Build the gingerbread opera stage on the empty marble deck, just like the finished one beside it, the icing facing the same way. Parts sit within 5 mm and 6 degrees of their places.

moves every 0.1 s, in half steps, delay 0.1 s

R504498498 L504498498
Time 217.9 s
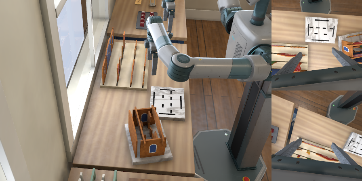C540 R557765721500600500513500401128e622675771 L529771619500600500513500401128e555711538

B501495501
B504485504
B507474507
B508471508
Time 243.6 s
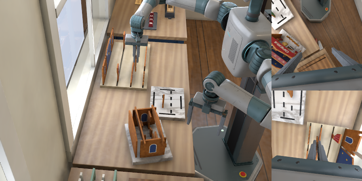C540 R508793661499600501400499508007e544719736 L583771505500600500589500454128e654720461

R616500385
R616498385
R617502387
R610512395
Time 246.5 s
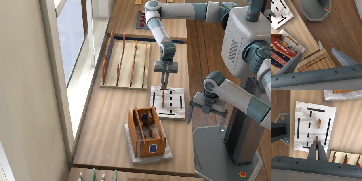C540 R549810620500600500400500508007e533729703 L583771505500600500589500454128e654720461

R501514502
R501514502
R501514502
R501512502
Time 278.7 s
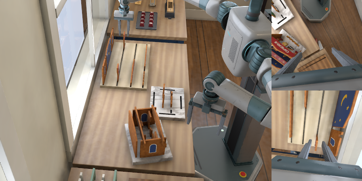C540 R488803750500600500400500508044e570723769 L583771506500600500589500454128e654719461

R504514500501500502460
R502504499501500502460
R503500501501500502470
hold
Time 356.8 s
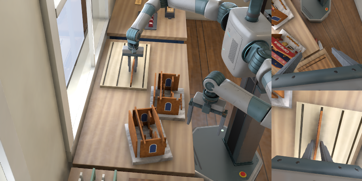C540 R503824678500600500400500508012e549728744 L583771505500600500589500454128e654719461

R501498502
R501490502
R503476501e501486502
R503450501e502470504 Le496496500
R506422499e502458508
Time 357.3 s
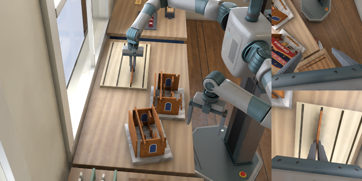C540 R503823678500600500400500508007e549728745 L583771505500600500589500454128e654719461

R512392489e502446504
R526368475e505434504
R544354455500500500500e497428490
R563354435e494426480
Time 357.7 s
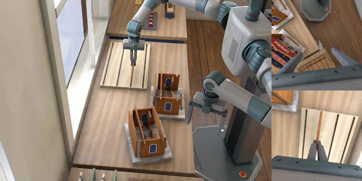C540 R505808676500600500400500508007e550720746 L583771505500600500589500454128e654718461

R582366415e487430466
R597386400e478432446
R605416391
R607442385
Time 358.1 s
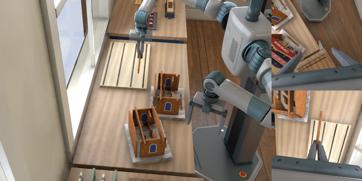C540 R514789666499600500400499508007e548708742 L583771505500600500589500454128e654719461

R608470387
R607486385
R608496387e461480392
R608498387e464480383
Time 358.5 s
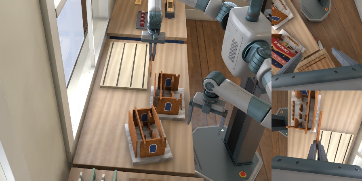C540 R533780645499600500400499508007e543702729 L583771505500600500589500454128e654719461

R608498387e468480374
R606498388e473484370
R602500393
R595502401
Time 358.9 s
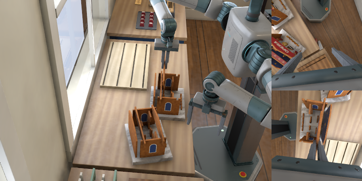C540 R550780626500600500400500508007e537698709 L583771505500600500589500454128e654719461

R581516417
R563528435
R542536460
R525534478
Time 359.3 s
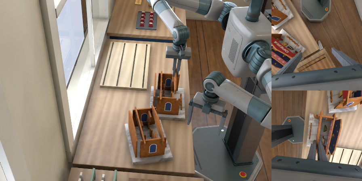C540 R563782611500600500400500508007e535698690 L583771505500600500589500454128e654719461

R511522492
hold
hold
hold
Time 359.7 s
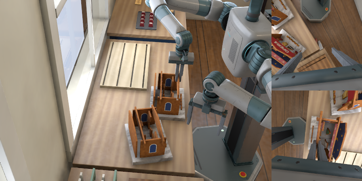C540 R566786608500600500400500508007e534701685 L583771505500600500589500454128e654719461

hold
R501500502
R501504502
R501508502
R502512504
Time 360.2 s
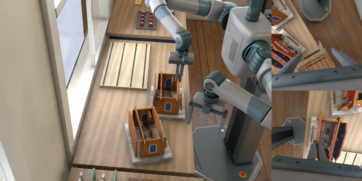C540 R566787608500600500400500508007e534701685 L583771505500600500589500454128e654719461

R502512504
R502512504498500501500
R501512502
R501514502
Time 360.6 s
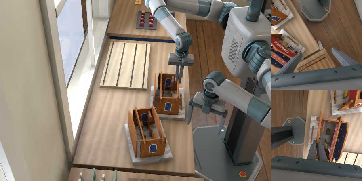C540 R566789608500600500400500508007e534703685 L583771505500600500589500454128e654719461

R501514502
R504514503
R504514503
R504514503
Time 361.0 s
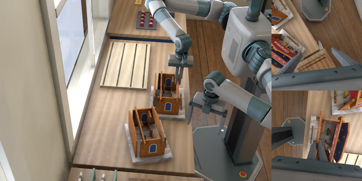C540 R566791608500600499400500508007e533704685 L583771505500600500589500454128e654719461

R501514502e501502493
R501512502e501504493
R501512502
R501512502
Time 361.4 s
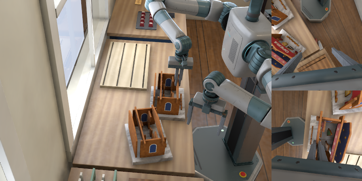C540 R566794608500600499400500508007e533705684 L583771505500600500589500454128e654719461

R502514504
R502514504
R502512504
R503506501
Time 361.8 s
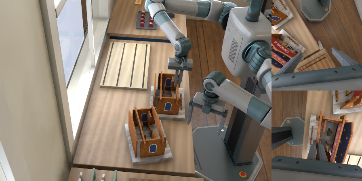C540 R566797608500600499400500508007e533707684 L583771505500600500589500454128e654719461

hold
hold
R501498502
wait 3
R501500502500500500510
R501500502500500500509
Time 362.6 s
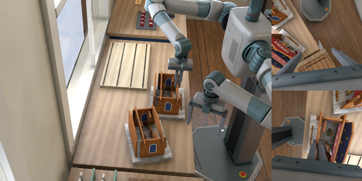C540 R566797608500600500400500508007e533707684 L583771505500600500589500454128e654719461

hold
hold
hold
R504490503
R504480503500500500528
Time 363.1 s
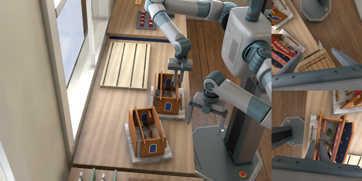C540 R566797608500600500400500508016e533708684 L583771505500600500589500454128e654719461

R502454504
R502426504
R501390502
R503364501
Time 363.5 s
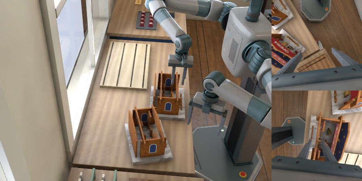C540 R566791608500600500400500508044e534704684 L583771505500600500589500454128e654719461

R504356503e524408517
R504366503e526414516
R502394504
R504424503
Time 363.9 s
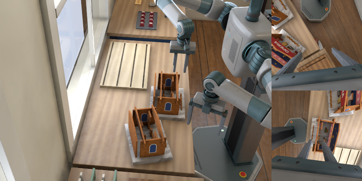C540 R566767608500600500400500508044e537690687 L583771505500600500589500454128e654719461

R502456504
R501478502
hold
hold
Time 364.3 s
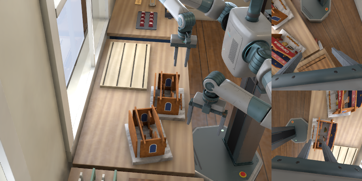C540 R566760608500600500400500508044e539684689 L583771505500600500589500454128e654719461

hold
hold
hold
hold
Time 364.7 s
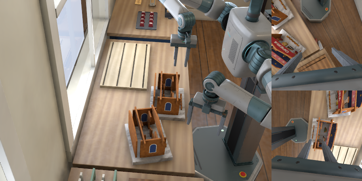C540 R566760608500600500400500508044e539684689 L583771505500600500589500454128e654719461

hold
hold
hold
hold
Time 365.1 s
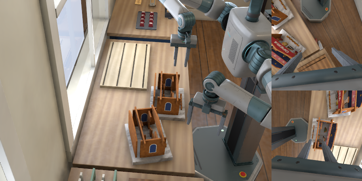C540 R566760608500600500400500508044e539684689 L583771505500600500589500454128e654719461

done
